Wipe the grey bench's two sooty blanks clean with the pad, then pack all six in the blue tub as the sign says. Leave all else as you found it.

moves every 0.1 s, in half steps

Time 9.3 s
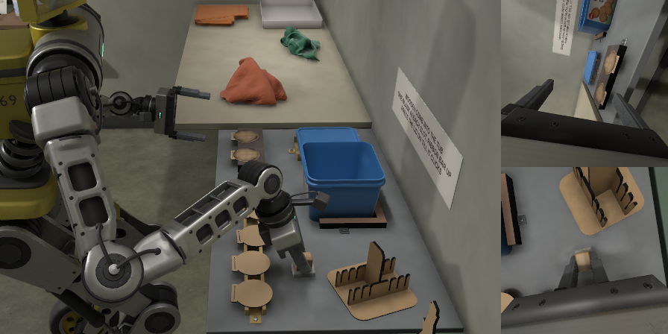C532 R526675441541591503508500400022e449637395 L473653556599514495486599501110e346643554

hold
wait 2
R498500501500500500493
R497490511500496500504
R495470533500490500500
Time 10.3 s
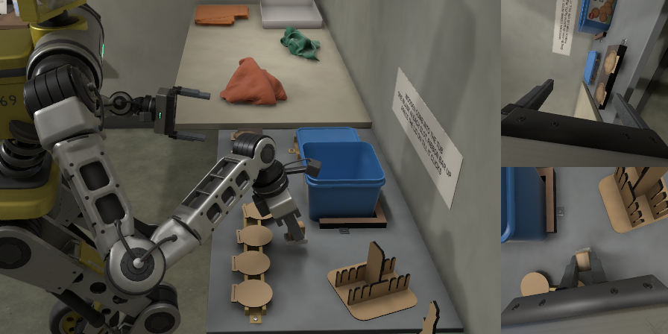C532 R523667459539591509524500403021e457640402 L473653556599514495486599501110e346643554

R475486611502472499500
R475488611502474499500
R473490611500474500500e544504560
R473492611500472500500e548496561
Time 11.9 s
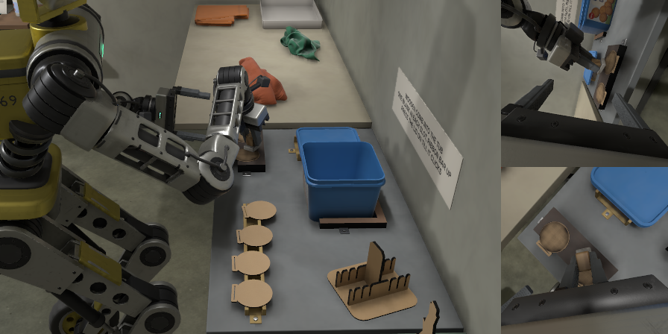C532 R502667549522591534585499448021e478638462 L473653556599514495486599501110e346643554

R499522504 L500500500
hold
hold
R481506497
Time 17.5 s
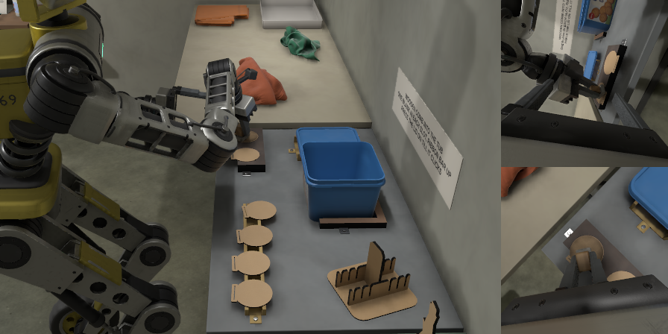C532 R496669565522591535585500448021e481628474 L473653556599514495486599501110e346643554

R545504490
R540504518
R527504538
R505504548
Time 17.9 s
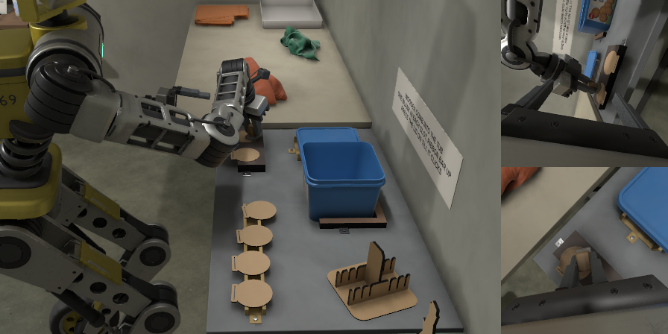C532 R503669568522591535585500448021e481625478 L473653556599514495486599501110e346643554

R484504546
R466504528
R456504506
R459504478
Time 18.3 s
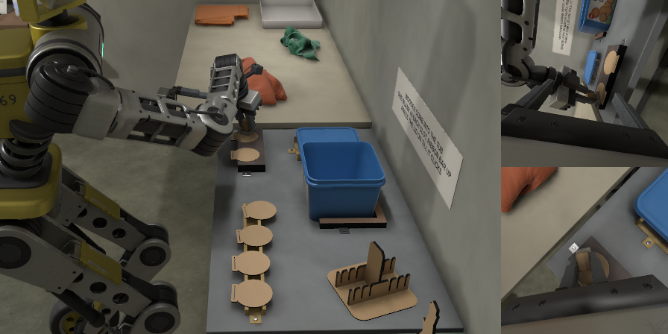C532 R497669574522591535585500448021e478624483 L473653556599514495486599501110e346643554

R472504458
R496504447
R517504450
R535504468
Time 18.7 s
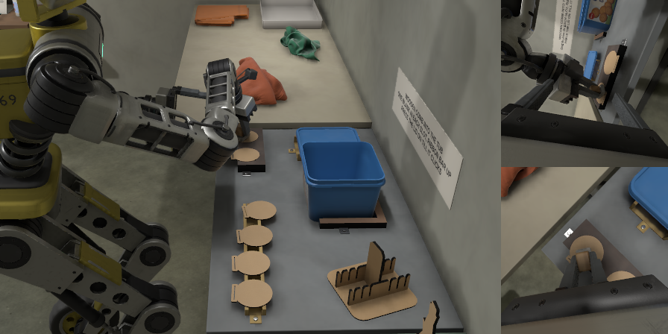C532 R495669566522591535585500448021e481628474 L473653556599514495486599501110e346643554

R545504490
R542504517
R529504538
R503504549
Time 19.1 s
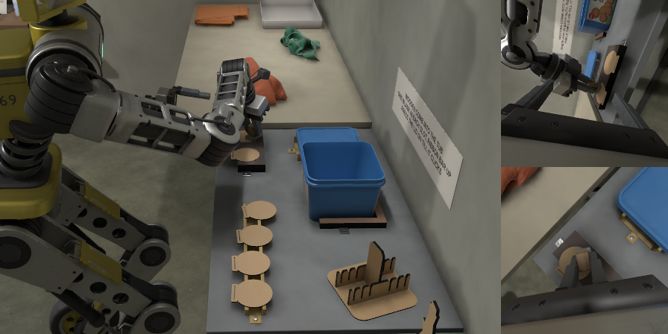C532 R503669568521591535585500448021e481625477 L473653556599514495486599501110e346643554

R484504546
R466504528
R458504505e487518506
R459504478e498528478
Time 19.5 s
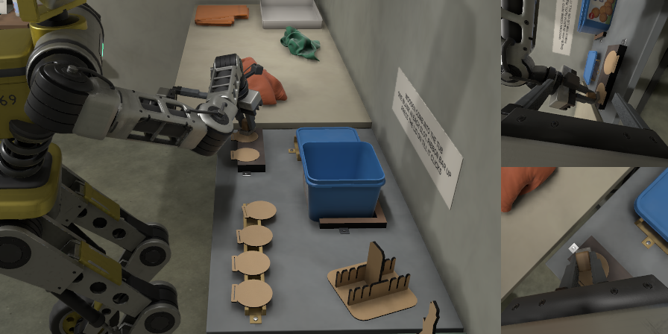C532 R499669574522591535585499448021e478624483 L473653556599514495486599501110e346643554

R472504458
R496504449
R517504450
R535504468
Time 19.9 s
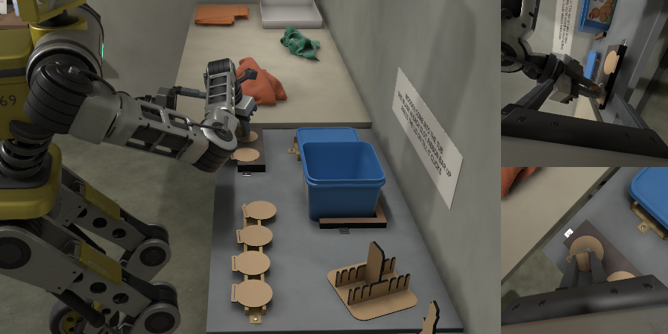C532 R496669565522591535585500448021e481628474 L473653556599514495486599501110e346643554

R545504490
R540504518
R531504535
R516504527
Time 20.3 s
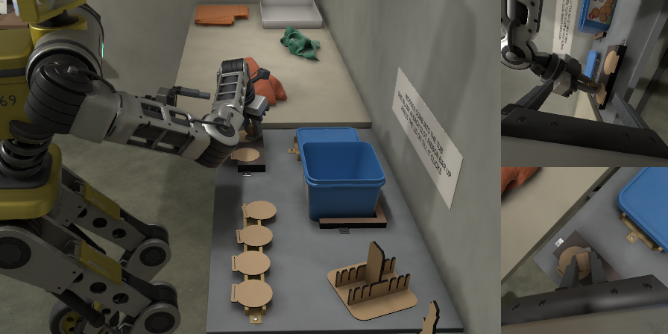C532 R503669568521591535585500448021e481625477 L473653556599514495486599501110e346643554

hold
R502504499
hold
R501502498
R505490480500504500500
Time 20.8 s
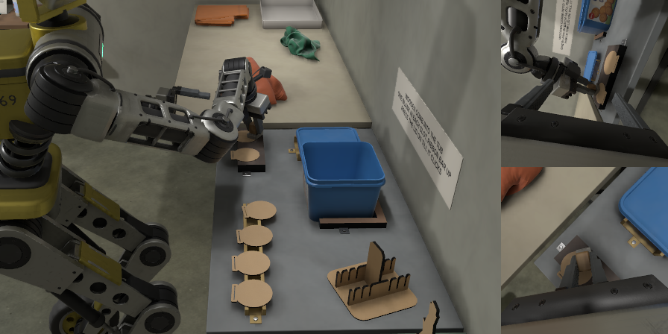C532 R504669569521591535585500448021e481625479 L473653556599514495486599501110e346643554

R509476456500510500500
R513476428500514500500
R517486406501518502500
R520496393499522502500
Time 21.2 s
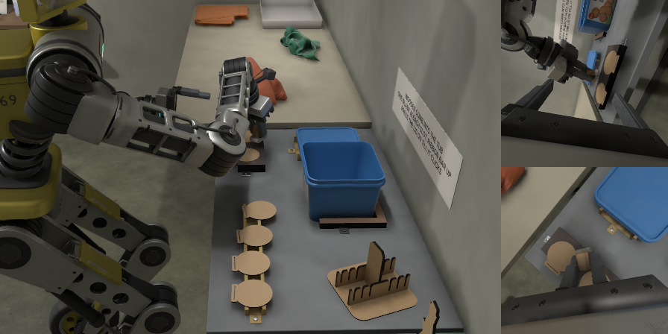C532 R507665555525591533580500440021e485627466 L473653556599514495486599501110e346643554

R519498391498524501500
R518500391500524500500
R518500391500524500500
R519502389498524501500
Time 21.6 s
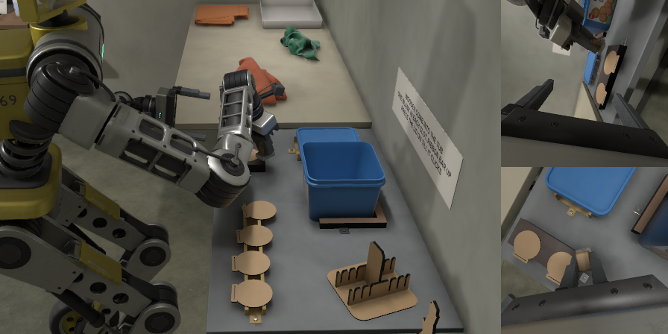C532 R510665531530591528568500427021e486630446 L473653556599514495486599501110e346643554

R519502391499524502500e486510413
R519502391501524502500
R518504391500524500500
R518502391498524501500
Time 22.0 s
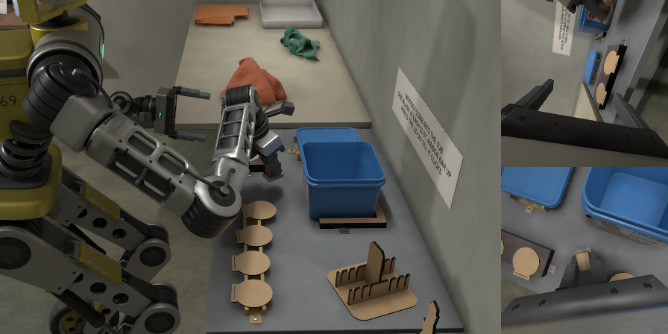C532 R514665508534591523554501416021e482631426 L473653556599514495486599501110e346643554

R518502391498524501500
R519502391500524500500
R519502391500524500500
R520504393500524500500
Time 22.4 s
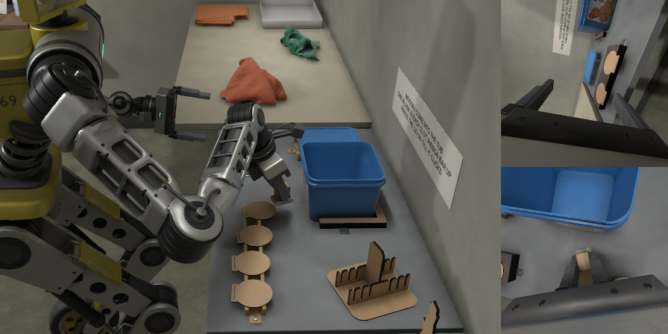C532 R518666484537591516538501408021e475627408 L473653556599514495486599501110e346643554

R520506393500524500500
R520508393500522500500
R520508393498522501500
R520512393498522501500
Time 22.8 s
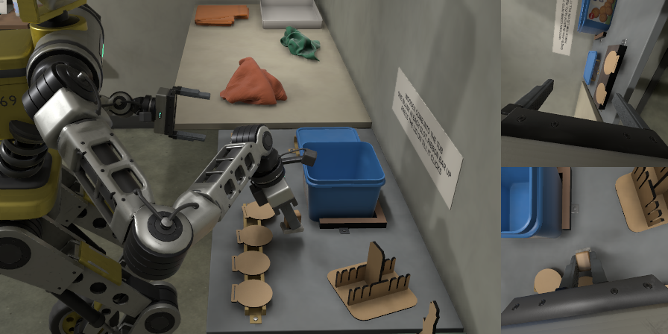C532 R523667461540591509522500402021e466621393 L473653556599514495486599501110e346643554

R519516395500522500500
R515524411499518498500
R510530433498514499500
R507528465
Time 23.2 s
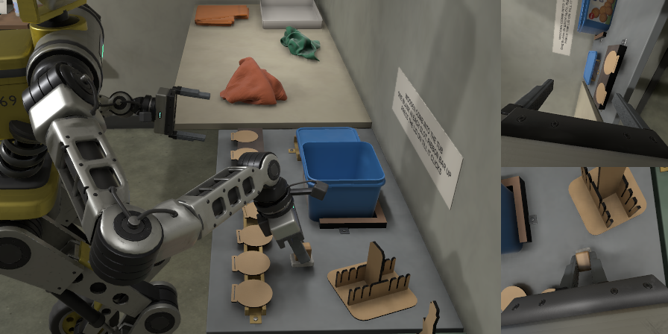C532 R526672443541591503509500400021e458615385 L473653556599514495486599501110e346643554

R503522489500502500500
R500512500
R500504500
hold
hold
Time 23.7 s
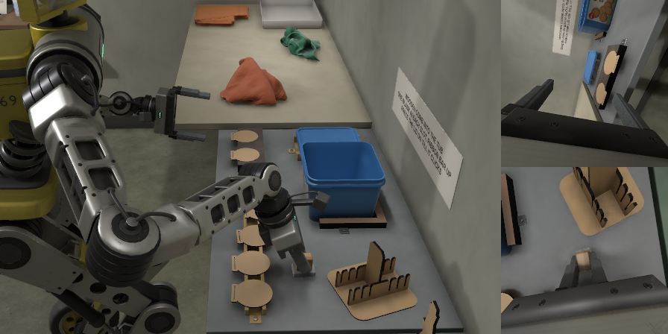C532 R526675441541591503508500400021e457615385 L473653556599514495486599501110e346643554

R500500500501500502531
hold
R500500500500500500500
hold
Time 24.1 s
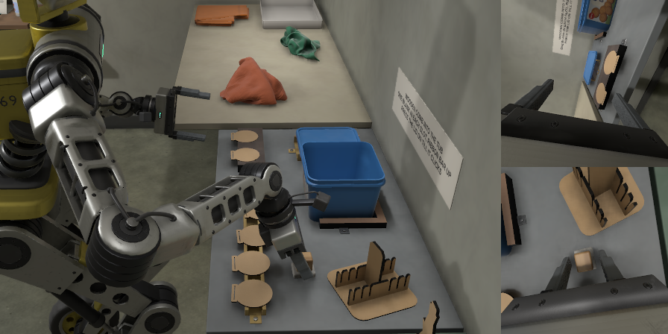C532 R526675441540591503508500400052e457615385 L473653556599514495486599501110e346643554

R500482500 L507510494499504498460
R500450500 L518530483499510496460
R515430494500496500500 L530546467499518498460
R539432483499488502500 L540552451501526502460
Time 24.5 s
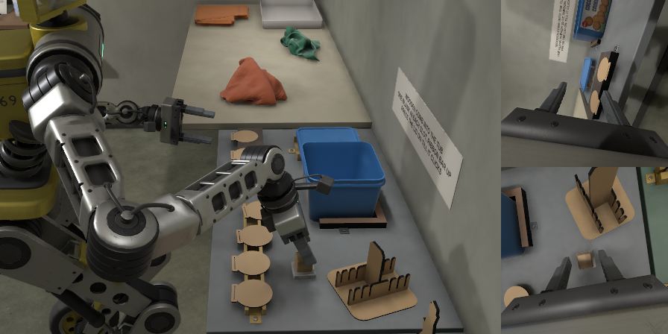C532 R527666441541591504509500400052e458612384 L476659552598513488487599501065e350646562

R561442473500484506500 L540546451501524502466
R574448469500480506500 L530534467501516502500
R580452465500478506518 L518518483501510502500
R579454463497478505500
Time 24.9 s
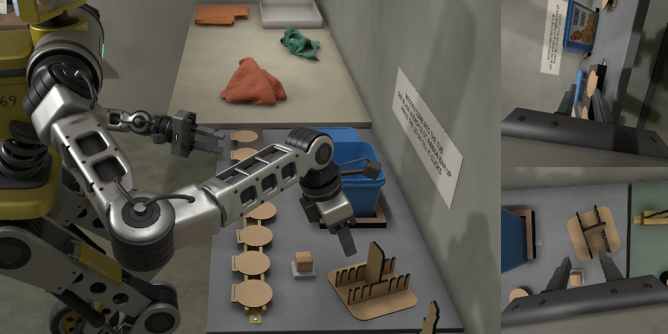C532 R544653433535593509525500403066e464611388 L483666545596514474486599504031e360652571

R568462469499480504500
R548474478499486502500
R526486489
R509494495498498501500
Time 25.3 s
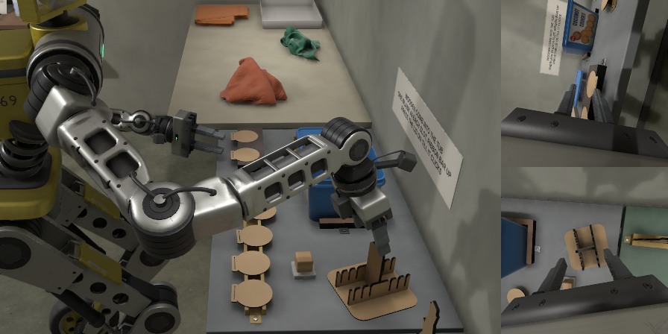C532 R553648429532594511533500406070e471610393 L483666545596514474486599504031e360652571

hold
hold
hold
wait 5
R508528500
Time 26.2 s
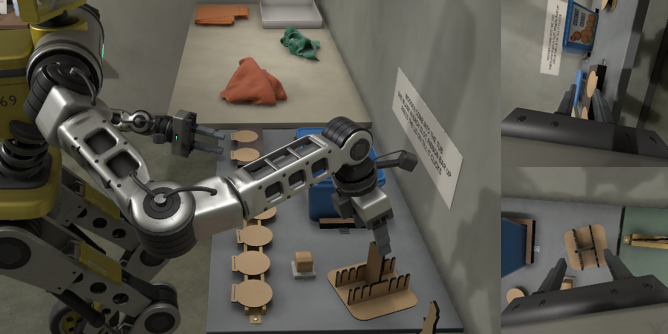C532 R553648429532594511533500406070e471610393 L483666545596514474486599504031e360652571

R517552501502500499500
R518554505
R514536504
R507520502
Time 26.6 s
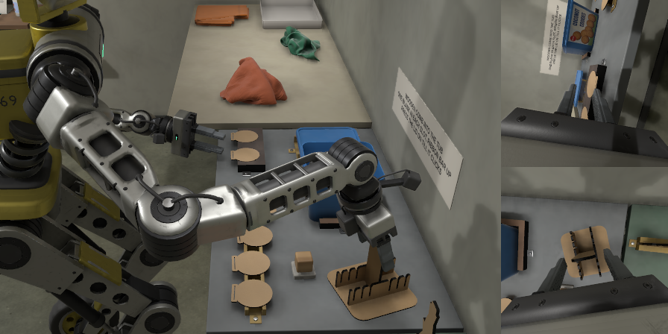C532 R556658430532594512533501406070e472613395 L483666545596514474486599504031e360652571

R502508501
hold
R500500500499500498460
R500500500499500498460
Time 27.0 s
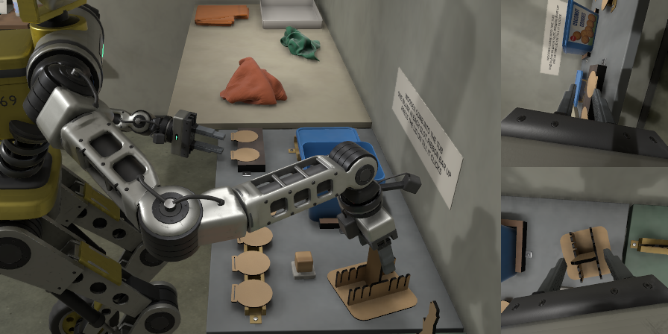C532 R556659430533594512533500406068e472614396 L483666545596514474486599504031e360652571

R500500500500500500460
R500500500500500500460
R500500500500500500490
R500500500500500500490
R500500500501500502490
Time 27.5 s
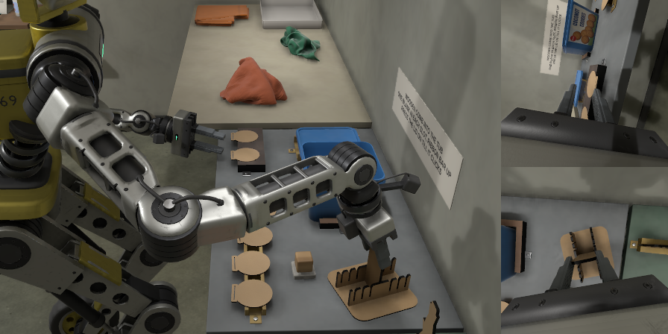C532 R556659430533594511533500406042e472614395 L483666545596514474486599504031e360652571

hold
hold
R500500500500500500500
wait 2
R500484500
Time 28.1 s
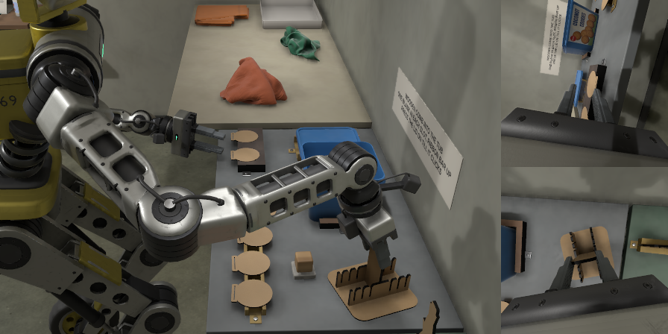C532 R556659430533594511533500406042e472614396 L483666545596514474486599504031e360652571

R499466502500498500500
R499446517500488500500
R496434532500478500500
R497430542502470499500
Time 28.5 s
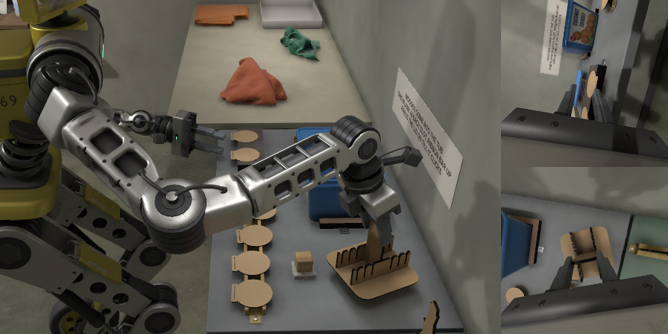C532 R556647434531594515543500410042e474611396 L483666545596514474486599504031e360652571

R494430547502466499500
R494430552502462499500
R495430555502462499500
R494436560502464499500
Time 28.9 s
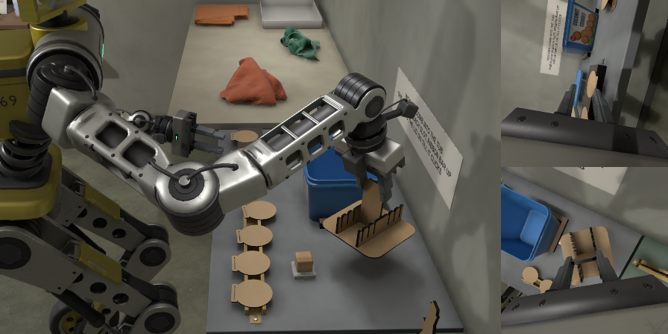C532 R555632445526594524566501425042e479607400 L483666545596514474486599504031e360652571

R493446564500464500500
R492458569500462500500
R494468574500462500500
R493482579500464500500
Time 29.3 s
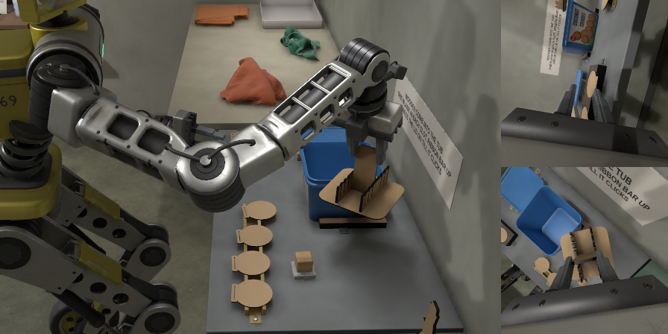C532 R553624461518594530584501446042e486603409 L483666545596514474486599504031e360652571

R492494583500464500500
R492502583499464498500
R492504583499464498500
R492504583500464500500
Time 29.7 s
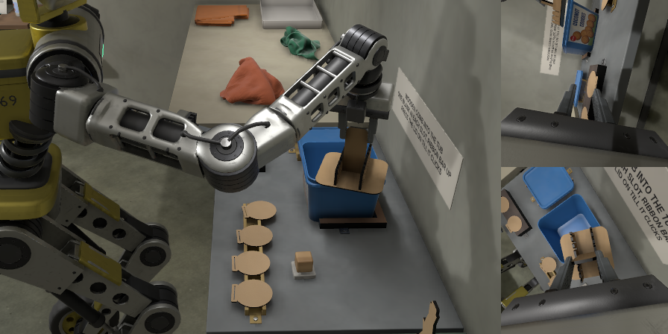C532 R552624476511594533595500467042e492602420 L483666545596514474486599504031e360652571

R492502583500464500500
R491502581499462498500
R492504577499464498500
R495508557500474500500
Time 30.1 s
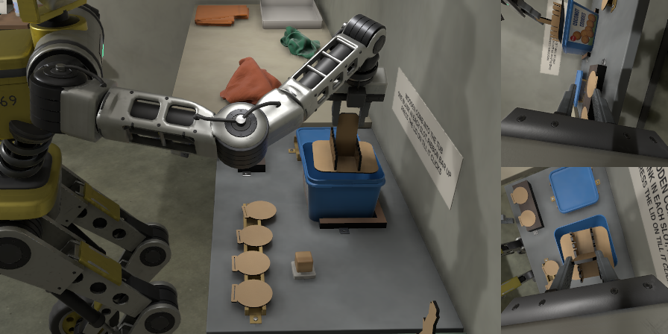C532 R550625495501594534600500497042e496600433 L483666545596514474486599504031e360652571

R497512534500484500500
R499508513
hold
R500500500
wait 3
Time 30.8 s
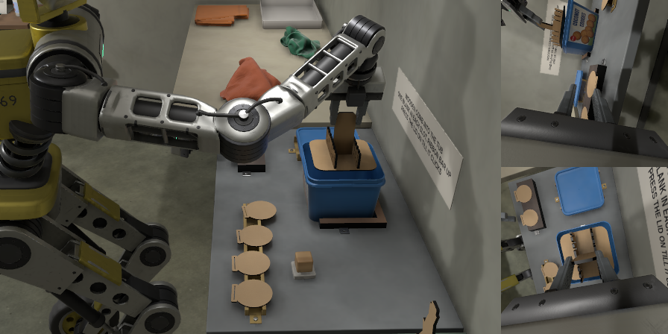C532 R550627498500594535600500501042e496600437 L483666545596514474486599504031e360652571

R499538498 L506518498
R499576498 L512532497499500498500
R499596498 L519526495
R499590498 L521510494
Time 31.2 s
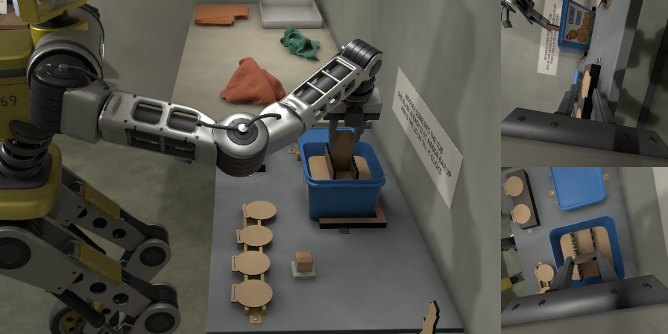C532 R550640498500594535600500501042e495606436 L486671544596513474487599503031e363653573

R499586498 L523502494
R499578498 L523500494
R500558500 L517500495
R500536500 L510500497
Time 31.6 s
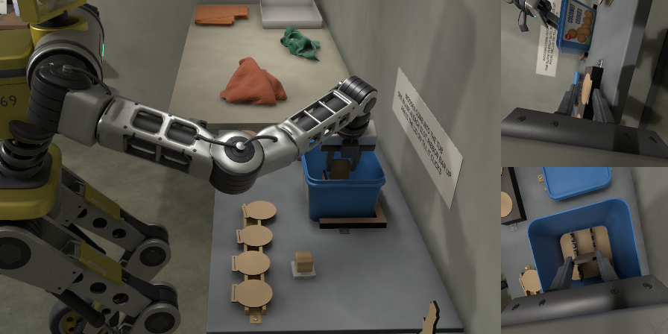C532 R549656498500594535600500501042e493614435 L490671543596513474487599503031e367656570

R500516500
hold
hold
L498500501500500500469
